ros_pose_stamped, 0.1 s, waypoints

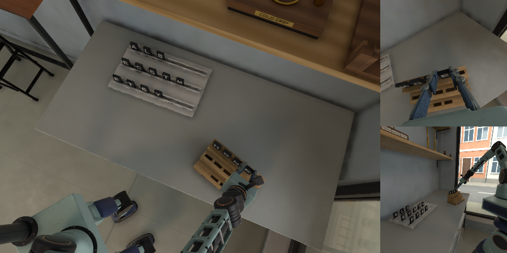R 662 -77 192, 61 21 -76, 32 -95 -1, 35. Base. Camera 408 -64 1147, 16 24 -96, 86 -51 1
pose: {position: {x: 0.6624, y: -0.0767, z: 0.1918}, orientation: {x: -0.927, y: -0.153, z: -0.338, w: 0.060}}
gripper: {position: 0.0346}
base: {forward: 0.0000, left: 0.0000, turn_left: 0.000}

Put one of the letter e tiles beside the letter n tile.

pose: {position: {x: 0.6627, y: -0.0763, z: 0.1886}, orientation: {x: -0.927, y: -0.153, z: -0.338, w: 0.059}}
gripper: {position: 0.0258}
base: {forward: -0.0003, left: -0.0002, turn_left: 0.000}
